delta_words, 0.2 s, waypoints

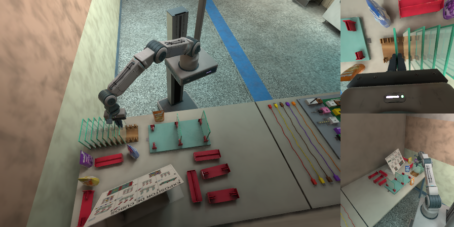R -310 821 426, 2 99 -17, -99 0 -14, 4. Base. Camera 1825, -1 85 53, 100 1 0

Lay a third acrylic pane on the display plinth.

R right 2 up 50 tipaway 0 close 4
